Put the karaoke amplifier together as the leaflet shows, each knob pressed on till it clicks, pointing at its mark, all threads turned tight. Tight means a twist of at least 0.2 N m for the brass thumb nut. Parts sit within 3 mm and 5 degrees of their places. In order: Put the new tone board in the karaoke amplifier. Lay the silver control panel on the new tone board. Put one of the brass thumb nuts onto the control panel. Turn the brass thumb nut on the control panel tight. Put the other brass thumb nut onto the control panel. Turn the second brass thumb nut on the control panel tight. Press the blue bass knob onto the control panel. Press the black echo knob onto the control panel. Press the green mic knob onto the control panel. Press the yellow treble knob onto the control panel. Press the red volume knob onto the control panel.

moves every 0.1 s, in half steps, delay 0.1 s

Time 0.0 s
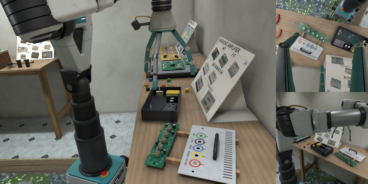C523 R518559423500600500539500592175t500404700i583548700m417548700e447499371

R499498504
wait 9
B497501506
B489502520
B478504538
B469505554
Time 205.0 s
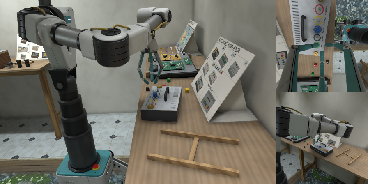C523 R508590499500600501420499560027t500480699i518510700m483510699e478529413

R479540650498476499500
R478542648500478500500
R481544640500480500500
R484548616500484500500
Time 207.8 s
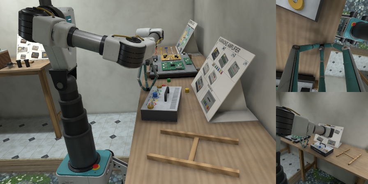C523 R504614537500600500408500540020t500483699i514508700m485508699e489542449

Rt500511496i486492494m514492494
Rt500518493i477487489m522487490
R499486502t500519493i476486489m523486490
R500466500500502500500t500519493i474485488m525485489
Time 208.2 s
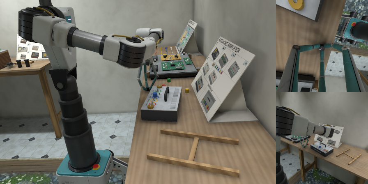C523 R504614537500600500408500540015t500486698i512507698m488507698e489542449

R501436487500510500500t500520492i473483487m527484488
R505410463500524500500m526484488
R512402430498538499500m525485488
R519414394500550500500
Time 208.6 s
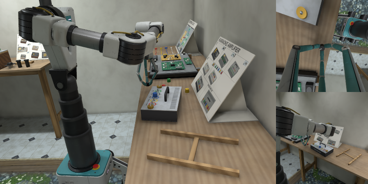C523 R504604534500600501412500547015t500486698i512507698m488507698e490539447

R525436366500558500500
R527450350499564502500t500521492i472482486m526485487
R529458349499564502500e449474376
R528462352497560501500
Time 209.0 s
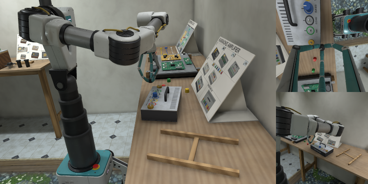C523 R509593512500600501432500573014t500486698i512507698m488507698e486533429

R525480372497548501500
R516504406497536501500
R509524443498522499500
R504528474
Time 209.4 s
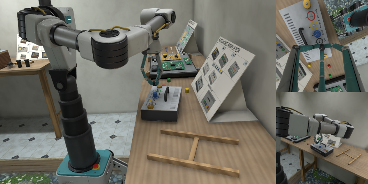C523 R513591491500600500454499589014t500486698i512507698m488507698e477530412

R501520492498504499500
hold
R499504504
hold
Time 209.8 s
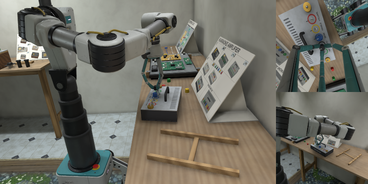C523 R513594489500600500457500590014t500486698i512507698m488507698e475532410

hold
hold
Ri473481486
hold
hold
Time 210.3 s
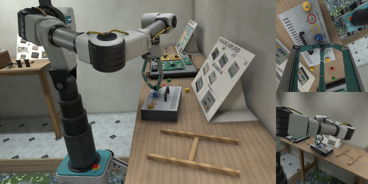C523 R513595489500600500457500590014t500486698i512507698m489507698e475532410

R499502502501498503500
R499506502
R499508502501496503500
R499510502
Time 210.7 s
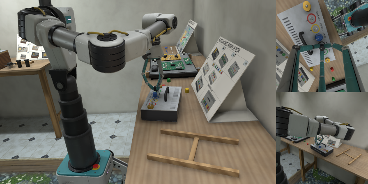C523 R513595489499600500456499590014t500486698i512507698m489507698e475532410

R499510502
R499514502
R499514502
R497516501i472480486m526485488
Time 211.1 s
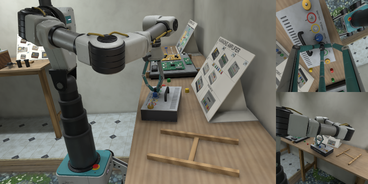C523 R513598489498600500455499589014t500486698i512507698m489507698e475533410

R497518501
R497520501
R497518501
R497520501
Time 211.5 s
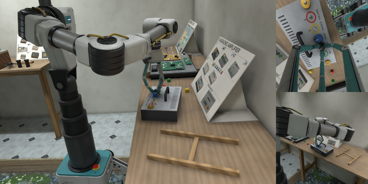C523 R513600489499600501455499589014t500486698i512507698m489507698e474535410

hold
R497516501
R497508501t500522491i470482485m528483486
R497500501
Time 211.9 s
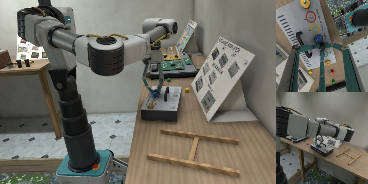C523 R513600489499600501455499589014t500486697i512507698m489507698e474535410

R497494501t500523491i469482484m529482485
R497490501t500525491i467480483m531481484
R497490501t500525490i466480482m532481483
hold
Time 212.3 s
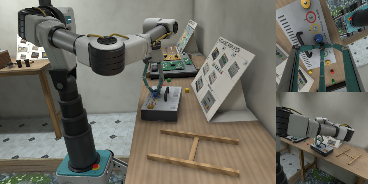C523 R513600489498600500455499589014t500487697i512507698m489507698e474535410

Rt500524491i468480483m531482484
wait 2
Rt500512496i483490493m516490493
Rt500500499i499500500m500499500
Rt500499500i501500500m499500500
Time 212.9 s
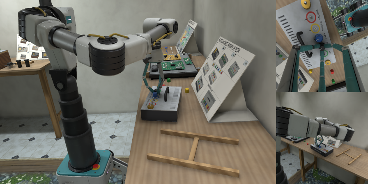C523 R513600489498600500455499589015t500486697i512508699m489507698e474535410

Rt500499500i501501500m499501500
Rt500498500i501501499m499501499
Ri501501499
hold
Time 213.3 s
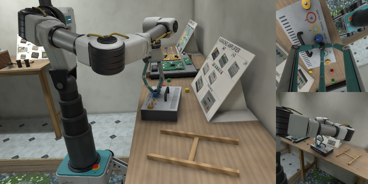C523 R513599489499600500455499589021t500483697i514509698m485509698e474534410

Rt500501500i501500500
R499486504t500501500
R499466504
R504448523
R516444555t500498501i503501501m498501501
R528460596500498500500t500496502m497501501
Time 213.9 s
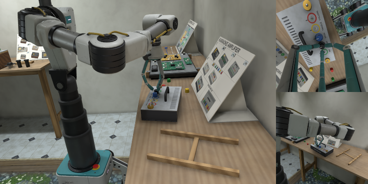C523 R513595489499600500455499589021t500484697i515509698m485509698e475532410

R537486627
R543510647498496499500t500497501m498501501
R545524654
R546528656501496498500i501500500
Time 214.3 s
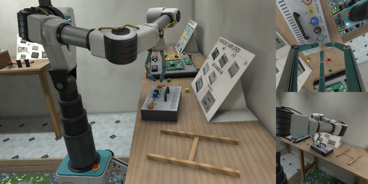C523 R519591507498600500454499589027t500480699i517510699m483510699e485531427

R546528654501496496500
R545530654501494496500
R545530654
R545528652501496496500
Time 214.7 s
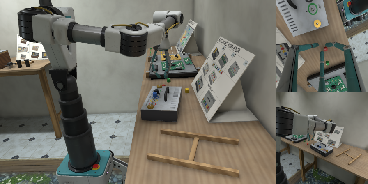C523 R527596533498600500452499588029t500479699i518510699m482511700e493532451

R546526650501496496500
R540528631
R529534599
R517534562
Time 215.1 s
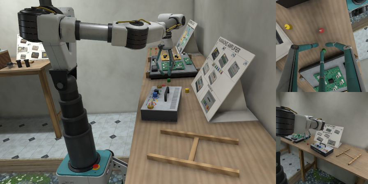C523 R534601557498600500450499586029t500479699i518510699m482511700e493531478

R508530529
R504520512
hold
hold
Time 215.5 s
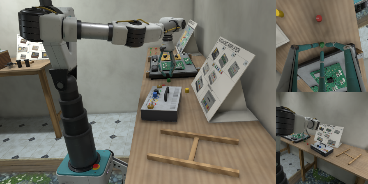C523 R537606565499600500449500586029t500479699i518510699m482511700e491531488

hold
hold
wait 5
R498500499
hold
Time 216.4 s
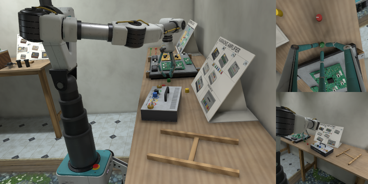C523 R537607565500600500449500586029t500479699i518510699m482511700e491532488

hold
R496514499500502500500
R496530499
R496542499498504499500
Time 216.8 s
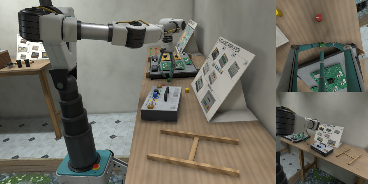C523 R537608565500600500450499586029t500479699i518510699m482511700e491532488

R498538499
R497526501
hold
hold
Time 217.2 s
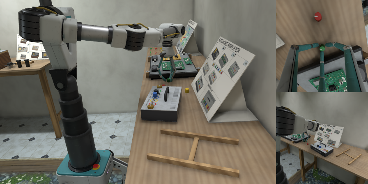C523 R537614565500600500451500587029t500479699i518510699m482510700e490535488

Rm499501500
hold
Rm498501500
Rt500505500i496498500m504498500
hold
Rt500505500i496498500
